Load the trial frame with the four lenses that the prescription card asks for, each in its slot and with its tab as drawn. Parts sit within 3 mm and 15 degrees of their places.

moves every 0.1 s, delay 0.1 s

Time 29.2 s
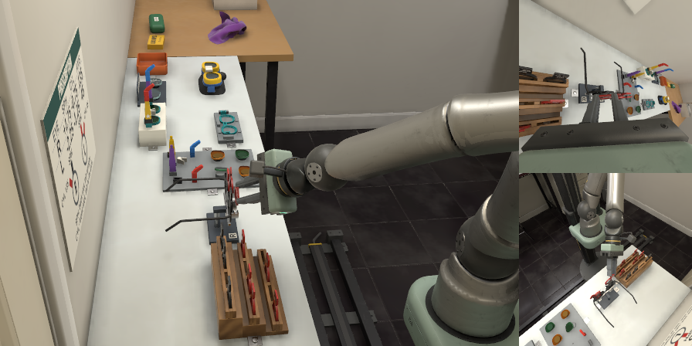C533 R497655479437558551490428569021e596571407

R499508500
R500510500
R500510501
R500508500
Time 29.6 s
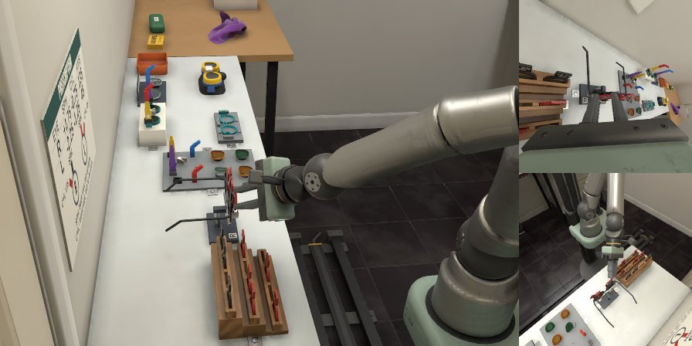C533 R497659479437558551490428569021e594570409

R500505499
R500503500
hold
hold
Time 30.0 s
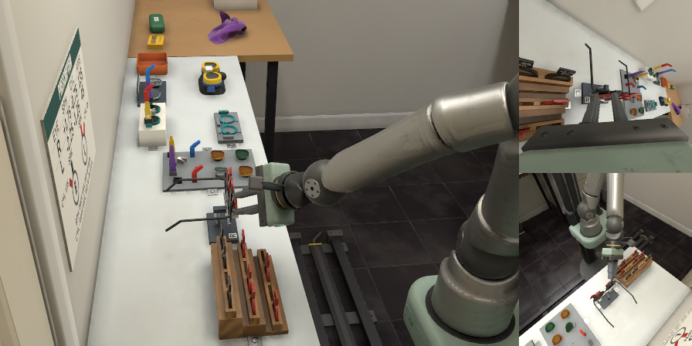C533 R497661479437558551490428569021e593570411

R500501500500500500510
R500501500500500500507
R500500501
hold
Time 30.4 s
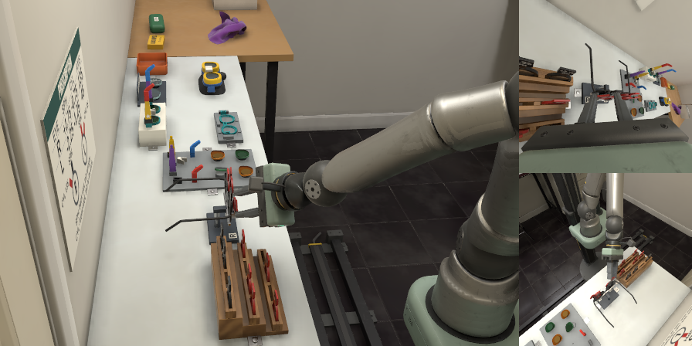C533 R497661479437558551490428569028e593570412

hold
hold
R505495496
R511489493
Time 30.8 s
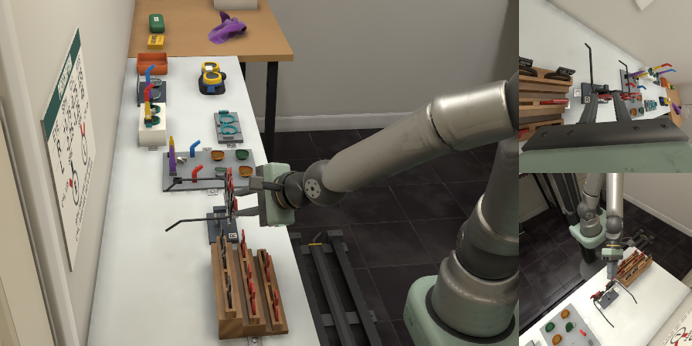C533 R497661479437558551490428569028e593570412

R516478499498500500500
R517468510496500500540
R516461519496500500540
R514460522496500500540
